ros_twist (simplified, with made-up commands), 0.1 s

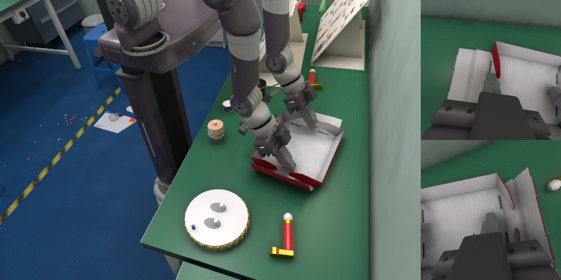R 483 -217 19, 56 -3 -83, -5 -100 0, 0. L 499 -44 29, 56 -10 -82, -6 -100 8, 0. Base. Camera 602 -740 661, -40 58 -71, 87 48 -11

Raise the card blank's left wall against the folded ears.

right_twist: {linear: {x: 0.000, y: 0.000, z: 0.000}, angular: {x: 0.00, y: 0.00, z: 0.00}}
right_gripper: {position: 0.000}
left_twist: {linear: {x: -0.026, y: 0.177, z: 0.007}, angular: {x: 0.31, y: 0.01, z: -0.01}}
left_gripper: {position: 0.000}
cmd_vel: {linear: {x: 0.000, y: 0.000}, angular: {z: 0.00}}
